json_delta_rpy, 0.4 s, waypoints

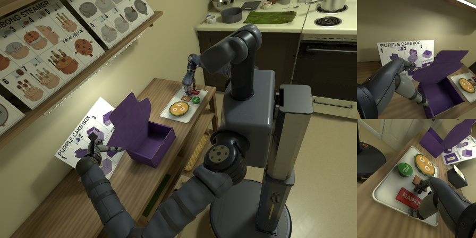R 458 -539 19, 1 2 -100, 23 97 2, 51, tips 15 14 124, 24 79 125, 6 80 125, -10 40 66, -21 39 59. L 594 166 281, -13 -73 -67, -98 17 -1, 96, tips 15 12 123, 21 -106 124, 4 -106 125, -13 -107 122, -28 -104 102. Base. Camera -16 562 950, 36 -62 -70, -93 -31 -20

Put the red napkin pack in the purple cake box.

{"right": {"position": {"x": -0.8, "y": 0.4, "z": -0.2}, "rotation": {"roll": 0.2, "pitch": 0.1, "yaw": 0.0}, "grip": 0.22, "thumb": {"thumb_x": 0.2, "thumb_y": 10.6, "thumb_z": -0.1}, "index": {"index_x": -0.3, "index_y": -8.7, "index_z": -0.2}, "middle": {"middle_x": 0.0, "middle_y": -10.4, "middle_z": -0.1}, "ring": {"ring_x": -0.1, "ring_y": 0.1, "ring_z": 0.2}, "little": {"little_x": -0.4, "little_y": 0.0, "little_z": 0.7}}, "left": {"position": {"x": 0.4, "y": -0.4, "z": -0.2}}}
